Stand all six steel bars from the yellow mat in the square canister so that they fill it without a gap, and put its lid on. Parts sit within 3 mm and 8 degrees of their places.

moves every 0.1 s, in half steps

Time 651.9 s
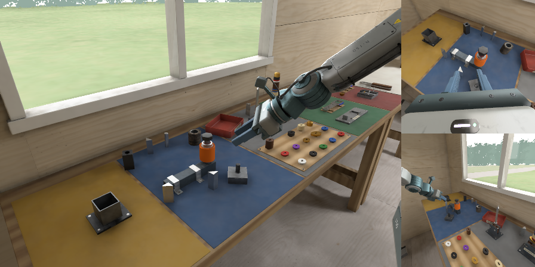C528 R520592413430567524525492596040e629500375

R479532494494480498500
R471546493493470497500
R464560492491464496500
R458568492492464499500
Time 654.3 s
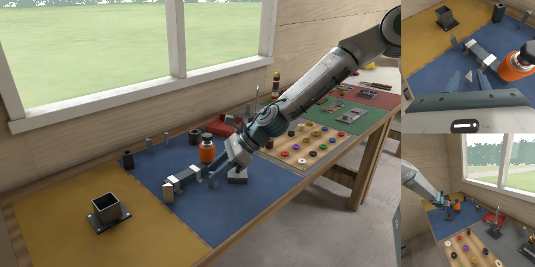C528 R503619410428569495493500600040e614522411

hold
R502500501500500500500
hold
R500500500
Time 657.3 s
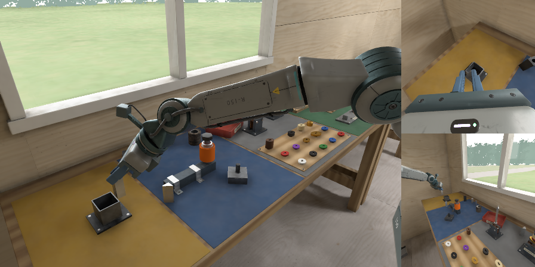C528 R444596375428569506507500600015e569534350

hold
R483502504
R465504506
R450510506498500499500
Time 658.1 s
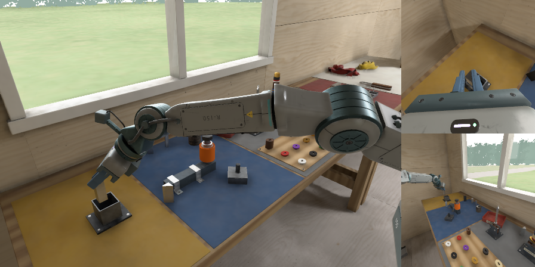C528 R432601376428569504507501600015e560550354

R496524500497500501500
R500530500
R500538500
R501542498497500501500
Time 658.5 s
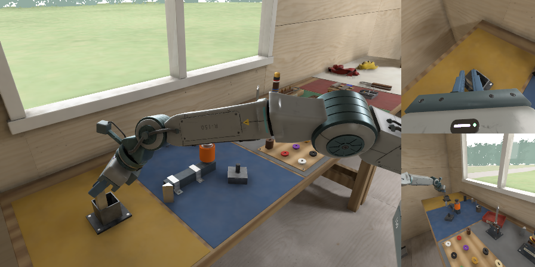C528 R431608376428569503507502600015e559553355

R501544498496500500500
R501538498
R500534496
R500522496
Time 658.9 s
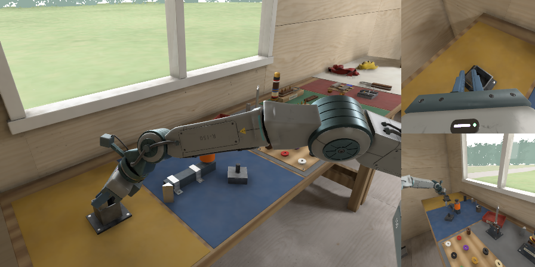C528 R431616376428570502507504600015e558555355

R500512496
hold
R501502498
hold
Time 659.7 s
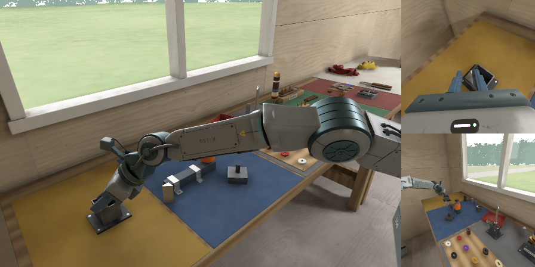C528 R431617375428569502507504600028e557556355

hold
hold
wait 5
R500486500
R504472501
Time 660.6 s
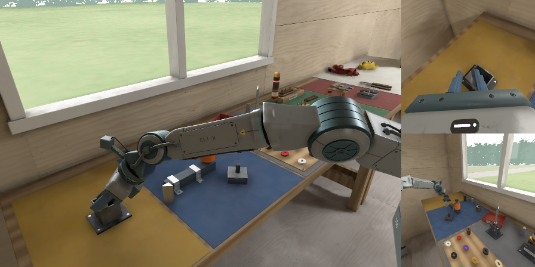C528 R431615376428570502507504600028e557556355

R513464505
R527466513500500500512
R549462522
R572454531502498501500
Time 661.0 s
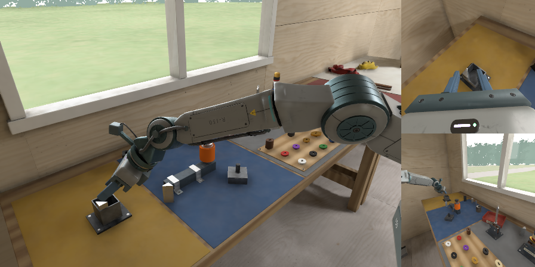C528 R439607379428569502507504600040e562546355

R587452535503496499500e566400529
R592458539
R594468540501496498500
R597478539501496498500
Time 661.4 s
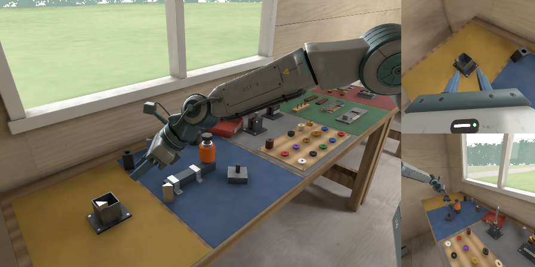C528 R458599387428569501504502600040e576526362

R597496539501496496500
R592518539
R576546537501498498500
R553560534503498499500
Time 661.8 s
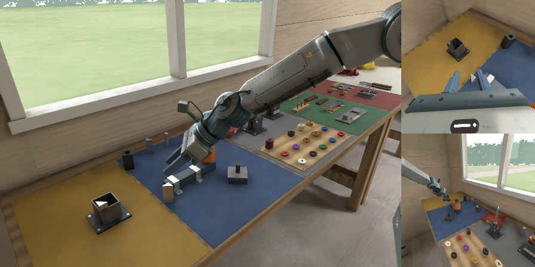C528 R475604395429570501502501600040e589517372

R523556522
R503542510
R497522503
hold
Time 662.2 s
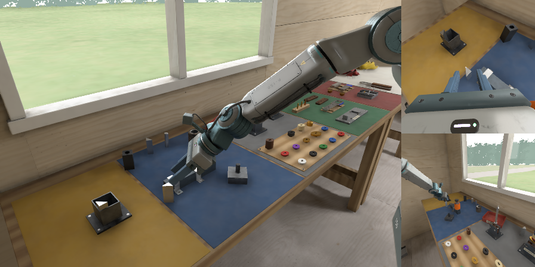C528 R477612397429571501502500600040e589519380

R499500502
hold
hold
hold
hold
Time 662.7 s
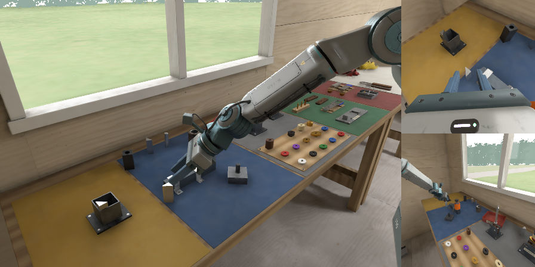C528 R477612397429570501502500600040e589520380

hold
R492510499
R485522500
R478530500
R480528501
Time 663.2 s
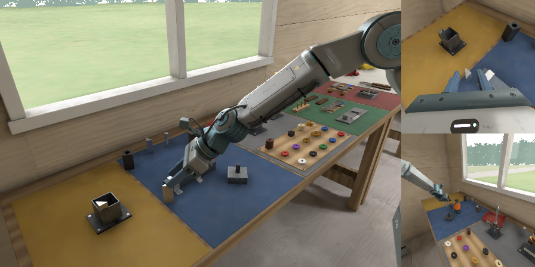C528 R474616397429571501502500600040e586523381

R486522499
R489514500
R495506502
R498502499
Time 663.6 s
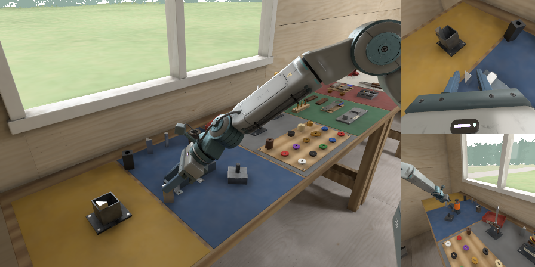C528 R471619397429571501502500600040e583525382

R500500500
R500500500500500500460
hold
hold
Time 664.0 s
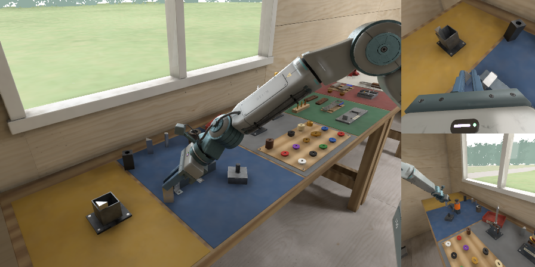C528 R471619397429571501502500600016e583526382

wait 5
R501500498
hold
hold
hold
R499484497
R497468497
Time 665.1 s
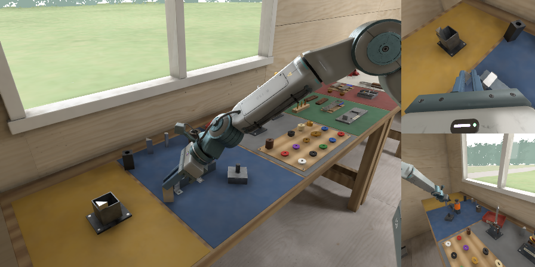C528 R471617397429571501502500600015e583525381

R484450491
R467438487502502501500
R446426479502504501500
R432422471500506500500
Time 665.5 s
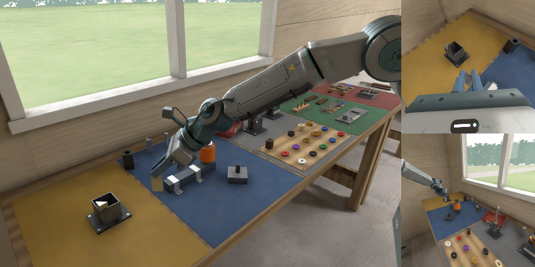C528 R463604393429571502503500600015e581523369

R422434469500506500500
R418452469500506500500
R434476478
R454494486
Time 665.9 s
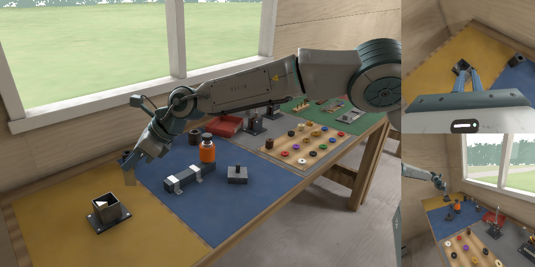C528 R448596387430571504506500600015e571532357

R477500497
R492500499
hold
hold
R499500502
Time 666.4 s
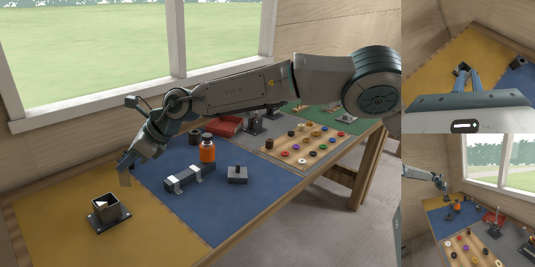C528 R446596387430571504506500600015e569535357

hold
hold
hold
R483500500
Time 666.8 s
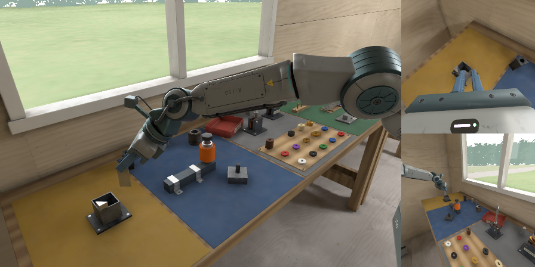C528 R446596387430571504506500600015e569535357

R463504500502500501500
R447512505
R445514504
R457514506
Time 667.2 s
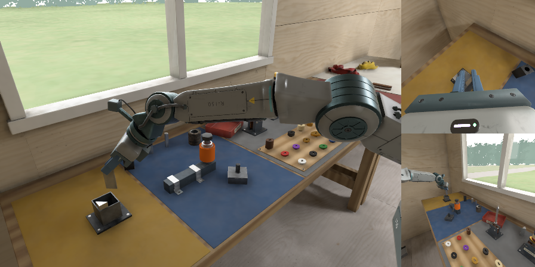C528 R435599388430571505506499600015e562547359

R471516502
R485518500501500503500
R494524500502500501500
R500532500
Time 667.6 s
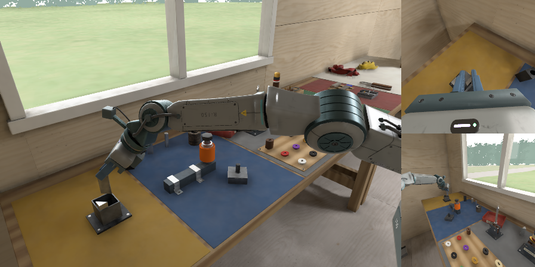C528 R432602388429570505506499600015e558554360

R502538501503500499500
R501542503
R501542503504500501500e495506502
R501540503e498504506
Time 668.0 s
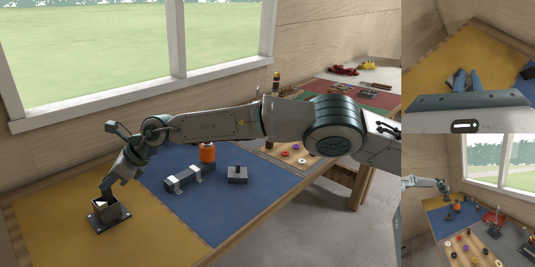C528 R433611388429570507506497600015e558556360

R501532503502500501500
R501522503
R501512503
R501506503
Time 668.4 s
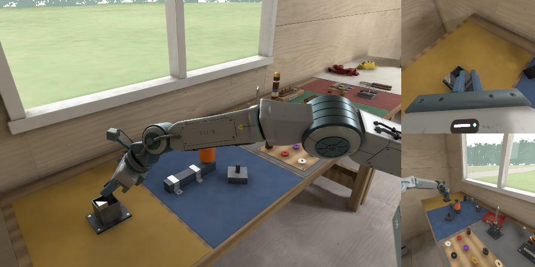C528 R433616388429570507506497600015e557557360

hold
R499500502
hold
hold
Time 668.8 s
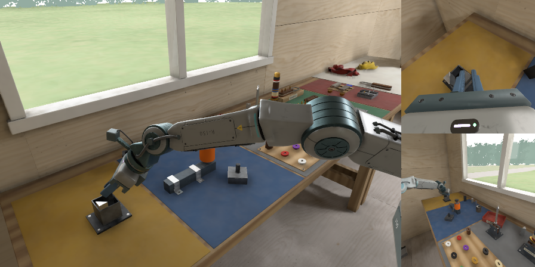C528 R433617388429570507506497600015e557557361

R499500502502500501513
hold
hold
hold
hold
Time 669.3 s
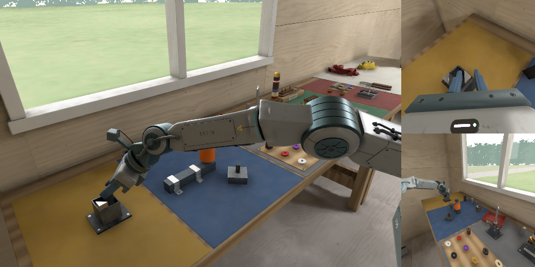C528 R433617389429570507507496600028e557558361

hold
R500486500
R503470499
R513454499
R527446498
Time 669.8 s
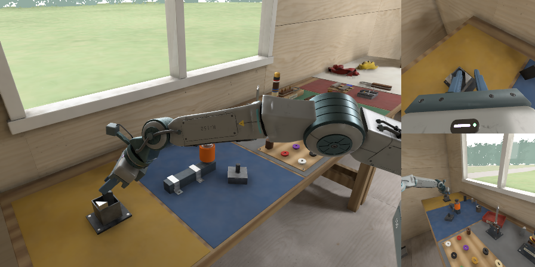C528 R433612389429570507506496600028e558554360

R539432498
R548424498
R551426497
R545434496
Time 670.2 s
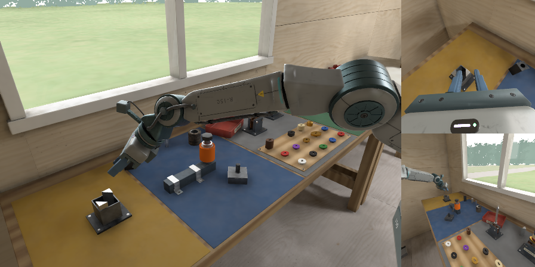C528 R442597388429570507506496600028e566539357

R533452498
R522468498
R511484500
hold
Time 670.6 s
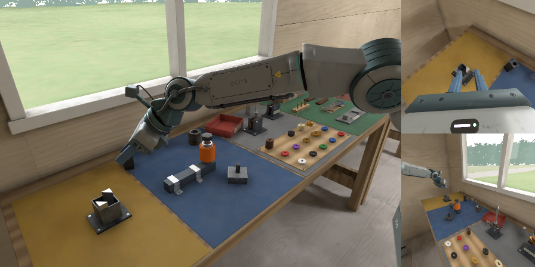C528 R448589388429570507506496600028e571532355

hold
R500500500
B501500501
B508500511
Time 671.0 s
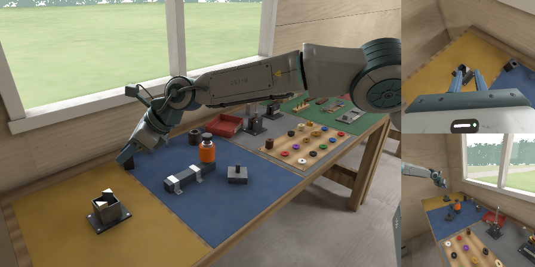C528 R447589387429570507506496600028e571532355

B520501528
R496502499 B533501548
R496504494 B542502559
B543502560
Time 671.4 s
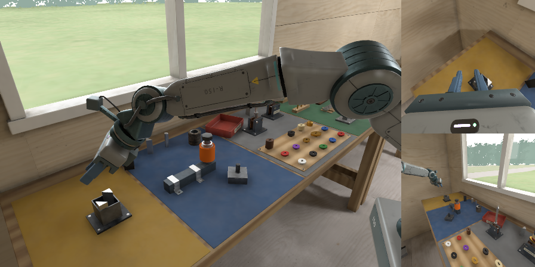C528 R431589364429570497493496600028e560532350

B537502553
B526501536
B512501514
R501498507 B509500491
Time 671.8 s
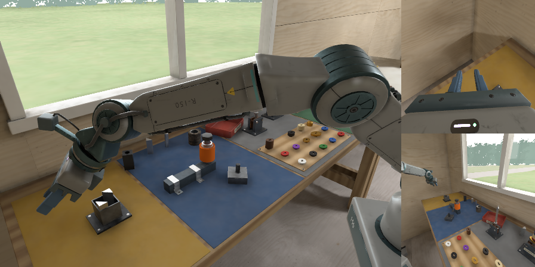C528 R422589347429570491484496599028e550532344

B517500470
R497500507 B531499452
R494506509 B542498439
B547497433
